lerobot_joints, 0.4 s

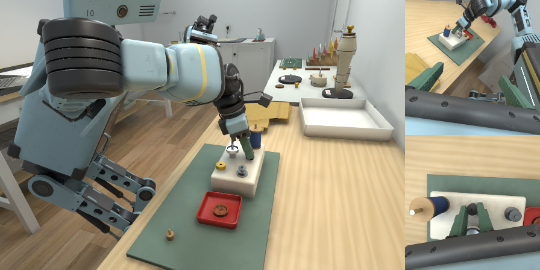R joints -16 125 43 116 88 -61 -116, 535 -320 82, 33 -4 -94, -13 -99 0, 20. L joints 105 48 -43 111 -53 71 -14, 446 102 281, -11 -89 -44, -96 -2 29, 110. Torso joints 315. Camera 397 -863 420, 2 89 -45, 100 -6 -6
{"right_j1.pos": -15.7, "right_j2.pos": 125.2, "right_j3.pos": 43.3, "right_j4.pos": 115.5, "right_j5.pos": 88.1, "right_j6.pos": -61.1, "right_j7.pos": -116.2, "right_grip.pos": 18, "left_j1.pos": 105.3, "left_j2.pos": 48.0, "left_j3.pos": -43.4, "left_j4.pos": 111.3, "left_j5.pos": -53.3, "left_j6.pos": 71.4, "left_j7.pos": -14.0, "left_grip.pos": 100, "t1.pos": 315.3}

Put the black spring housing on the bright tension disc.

{"right_j1.pos": -10.1, "right_j2.pos": 124.5, "right_j3.pos": 44.8, "right_j4.pos": 116.6, "right_j5.pos": 93.0, "right_j6.pos": -65.8, "right_j7.pos": -118.0, "right_grip.pos": 0, "left_j1.pos": 105.3, "left_j2.pos": 48.1, "left_j3.pos": -43.4, "left_j4.pos": 111.3, "left_j5.pos": -53.2, "left_j6.pos": 71.4, "left_j7.pos": -14.0, "left_grip.pos": 100, "t1.pos": 315.3}
